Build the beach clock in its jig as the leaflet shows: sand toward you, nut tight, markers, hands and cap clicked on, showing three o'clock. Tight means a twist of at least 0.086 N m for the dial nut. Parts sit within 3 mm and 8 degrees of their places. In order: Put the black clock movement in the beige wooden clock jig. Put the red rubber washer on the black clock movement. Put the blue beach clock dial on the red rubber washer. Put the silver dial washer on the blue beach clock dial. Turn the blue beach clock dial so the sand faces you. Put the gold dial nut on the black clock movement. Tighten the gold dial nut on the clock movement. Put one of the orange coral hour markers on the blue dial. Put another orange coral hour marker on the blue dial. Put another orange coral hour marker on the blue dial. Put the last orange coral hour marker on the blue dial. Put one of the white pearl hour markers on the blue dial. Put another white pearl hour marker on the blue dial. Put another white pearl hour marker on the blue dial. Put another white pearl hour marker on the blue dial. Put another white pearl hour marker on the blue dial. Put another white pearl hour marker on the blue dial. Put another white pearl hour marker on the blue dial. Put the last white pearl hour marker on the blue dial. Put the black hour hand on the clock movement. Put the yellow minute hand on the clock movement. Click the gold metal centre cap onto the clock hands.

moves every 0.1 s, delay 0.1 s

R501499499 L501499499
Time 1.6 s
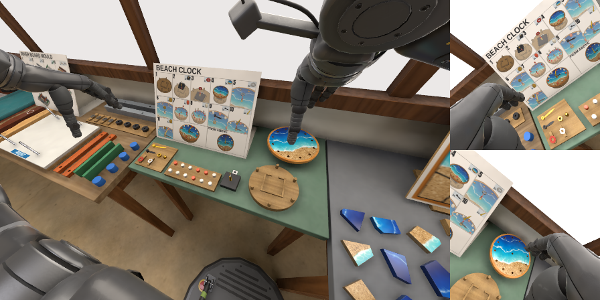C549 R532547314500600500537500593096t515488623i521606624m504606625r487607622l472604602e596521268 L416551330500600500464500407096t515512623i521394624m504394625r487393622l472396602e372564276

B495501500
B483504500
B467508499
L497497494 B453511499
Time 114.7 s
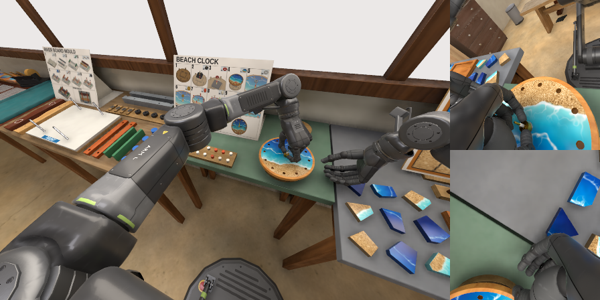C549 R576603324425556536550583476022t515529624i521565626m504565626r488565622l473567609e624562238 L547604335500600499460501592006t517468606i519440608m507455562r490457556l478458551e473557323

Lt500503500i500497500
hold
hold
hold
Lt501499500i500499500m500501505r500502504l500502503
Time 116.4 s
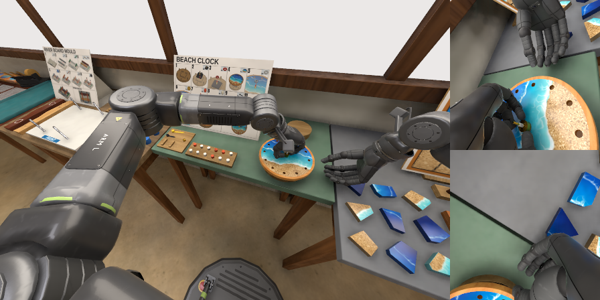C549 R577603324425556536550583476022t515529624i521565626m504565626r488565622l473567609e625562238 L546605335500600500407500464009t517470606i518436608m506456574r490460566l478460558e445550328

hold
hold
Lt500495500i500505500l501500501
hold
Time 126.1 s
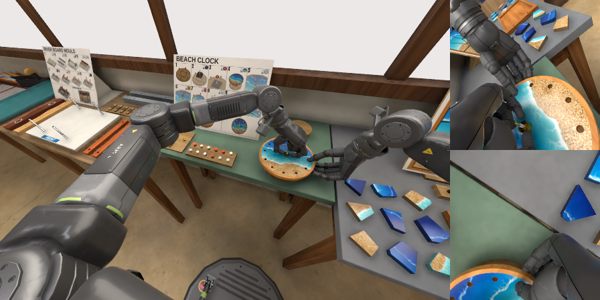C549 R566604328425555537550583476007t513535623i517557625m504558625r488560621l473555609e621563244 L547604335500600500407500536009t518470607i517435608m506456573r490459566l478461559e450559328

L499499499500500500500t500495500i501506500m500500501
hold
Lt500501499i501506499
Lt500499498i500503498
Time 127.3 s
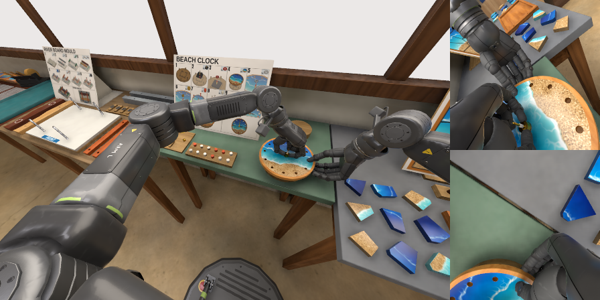C549 R566604328425555537550583476007t513535623i517557625m504558625r488560621l473555609e621564244 L547604335500600500407500536004t517468607i518441608m507456568r490460560l479460555e450558328

L499499500500511500500t501494497i501507497m500500497r500499497l500499498
L500499499500521500500m500500497l500499498
L500499499500527500500r500499498l500499498
L500499499500528500500t499493497i501508496m500499498r499499498
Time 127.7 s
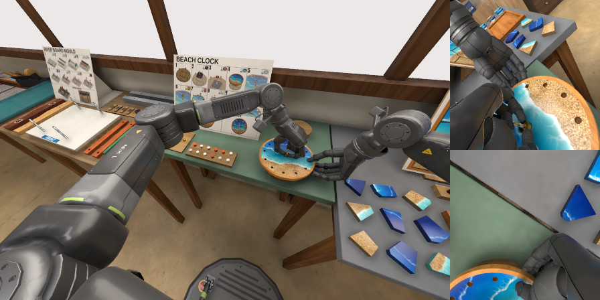C549 R566604328425555537550583476007t513535623i517557625m504558625r488560621l473555609e621564245 L547604335500600500418500557004t519468607i518441609m507456564r490459557l479459552e456560327

L499500498500528500500t499492496i502509495l500499499
L499499498500529500500t499490495i502510494m500499499r499499499
Rt502527489i503479491r500495498 L499499498500529500500i502511494r500499499
L499499498500527500500t500488494i503512493e533492492
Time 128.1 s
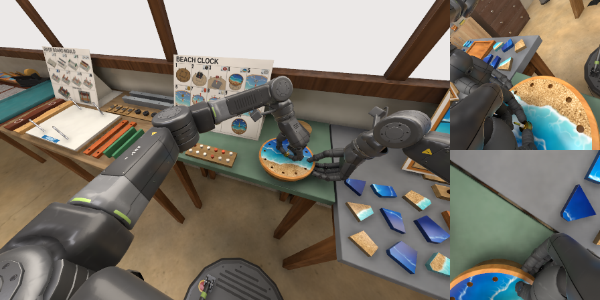C549 R566605327425555537550584476007t513536623i517557625m504558625r487560621l473555609e621564244 L547604335500600499446501584004t519468606i518441608m507455563r490458556l478458551e468560325

Ri502480491 L499499498501518500500
Ri500482492 Li502512493
Rt502527489i499485494
Ri497487495
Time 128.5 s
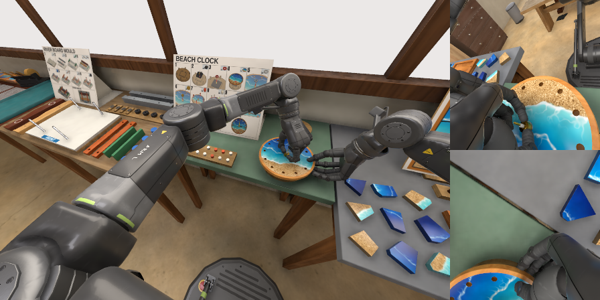C549 R566604327425555537549583476007t513536623i522557625m505558625r487560621l473555609e621563244 L547604335500600500460500592004t518468607i518441608m507455563r490457556l478458551e472558323

Ri499484493
Ri498485494 Lt500494497i501506497
Lt500500499i500501500
Lt500501500i500499500
Lt500502500i500498500
Lt500503501i500497500
Lt499503500i499497500
Lt499503500
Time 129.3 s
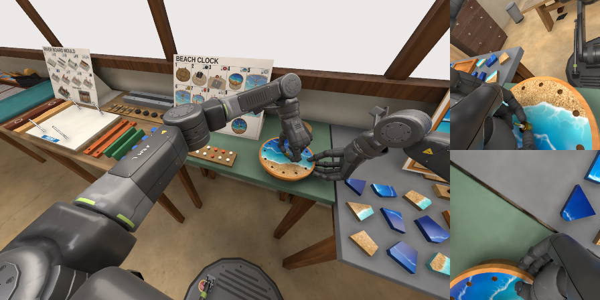C549 R566604327425555537550583476007t514536624i524557626m505558625r487561621l473555609e621563244 L547604335500600500460500592009t519471607i518439609m507455563r490457556l478458551e473558324

Rt503527489 Li499497499m500500501r500500501l500500501
Lt500499499i500498499m500501505r500500503l501502503
L498499500t500498499m500501506r500503505l500501503
L498499501500488500500m500500506r500502506l501502505
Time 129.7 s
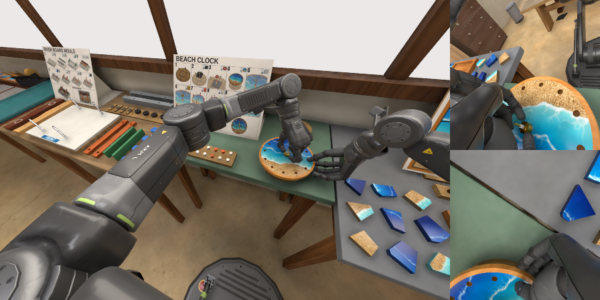C549 R566604327425555537550583476007t514536624i524557626m505558625r487561621l473555609e621563245 L547604335500600500460500592011t518472607i518436608m507456566r490458558l478459553e472558324

L498499501500468500500m500500506r500501503l500501503
L498499501500451500500m500500505r500500502
Rt504526489i497484493 L498498500500444500500t499499500r500500502l500500502e445499509
L498498499500454499500m500500502
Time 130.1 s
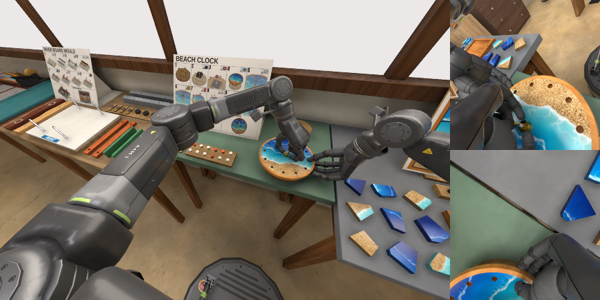C549 R566604327425555537550583476007t514536624i524557626m505558625r487561621l473555609e621563244 L547604335499600500423499564010t518471606i518436608m507456573r490460562l478461556e456559327

L499498499499475498500r500500502
Lr500500502l501500502
Lr500500502
Lt500495500i500505500
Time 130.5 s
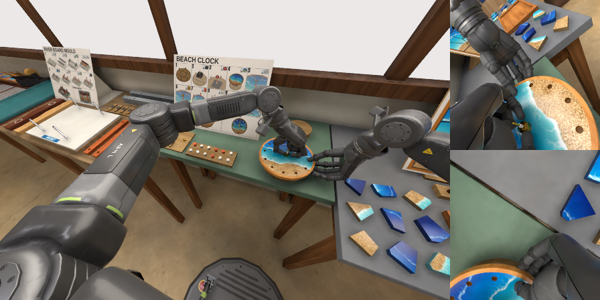C549 R566604327425555537550583476007t514536624i523557626m505558625r487560621l473555609e621564245 L547604335500600499407500536009t517470606i518436608m507456574r490460565l479461559e450558328

hold
Lt500499500
Lt500502500i500505500
Rt505526489r501494497 Lt501499499i501502499
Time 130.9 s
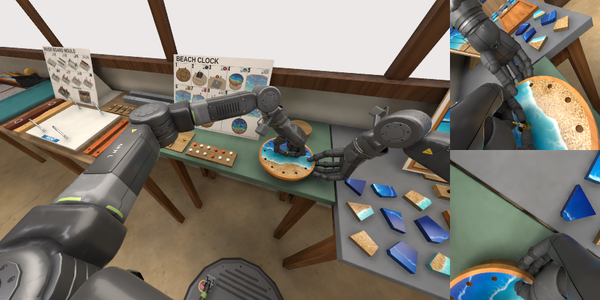C549 R566604327425555537550583476007t514536624i523557626m505558625r487560621l473555609e621564245 L547604335500600499407501536005t517468607i518440608m507456574r490460566l479461560e450558328

Lt501493497i501506497m500500498r500500498l500500498
Lt501488494i502509494m500500497r500500497
Lt501488494i502510494m500500497l501500497
Lt501487494i502512494m500500497r500500497
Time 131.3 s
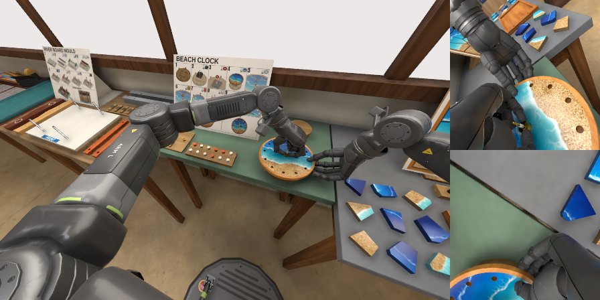C549 R566604327425555537550583476007t514536624i523557626m505558625r487561621l473555609e621564244 L547604335500600499407501537004t518468606i518441608m507456572r490460564l479461558e450558328

Lm500500497r500500497l501500498
Lm500500497l500500498
Lm500500497r500500497l500500498
Rt506526489i497483492 L499499499501506500500
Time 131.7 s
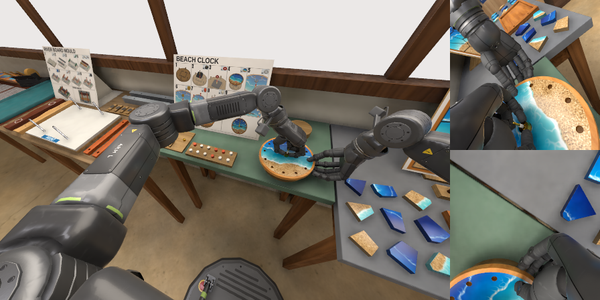C549 R566604327425555537550583476007t514536624i523557626m505558625r487561621l473555609e621564245 L547604335500600499407501537004t517468607i518441608m507456568r490460561l479461555e450558328

L499499499501516500500m500500497r500499497l500499498
L499499499500524500500
L500499499500528500500m500500497r500499498l500499498
L500499498500529500500e530498496
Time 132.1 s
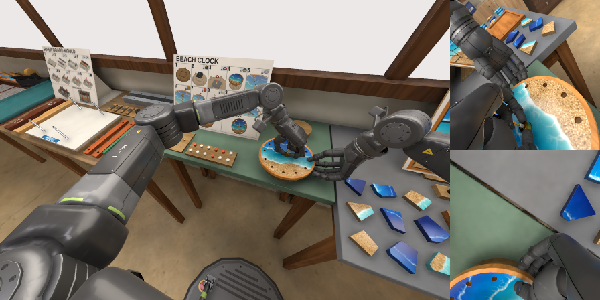C549 R566604327425555537550584476007t514536624i524557625m505558625r487560621l473555609e621564245 L547604335500600500418500557004t519467607i518441608m507456565r490459558l479460553e457560327

L499499498500529500500
L499499498500528500500i503512493m500499499r499499499l500499499
L499499498500528500500
L500499499500522500500t499493497i501507497
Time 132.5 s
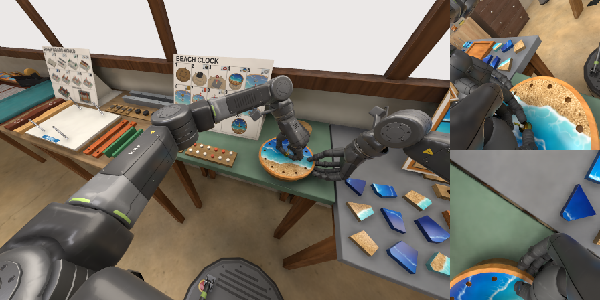C549 R566604327425555537550584476007t515536624i524557625m505558625r487561621l473555609e621564244 L547604335500600499446501584004t520468607i520441609m507456563r490458557l478459552e469559325

L500499499501512500500t499500500i498500500m500501501r501501501l500501501
L500499499501504500500t500501500i498498500
Lt500502500i499497500
Rt507526489i496482492 Lt500503501i499496500
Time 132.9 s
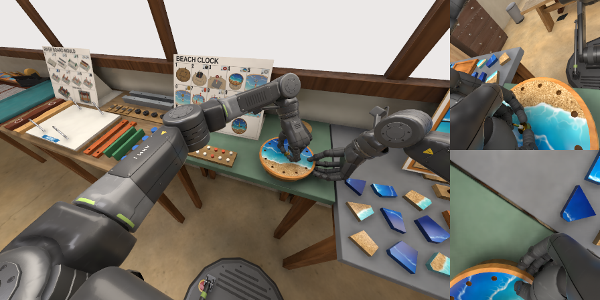C549 R566604327425555537550584476007t515536624i524557625m505558625r487561621l473555609e621563244 L547604335500600500460501592005t520469607i519441608m507456564r491459557l478459552e473558324

Lt500504501i499496500
L499499500t499503500
Lt499502499i499499500
L498499500500488501500t498498499i499499500m500500504r500501502l500500502
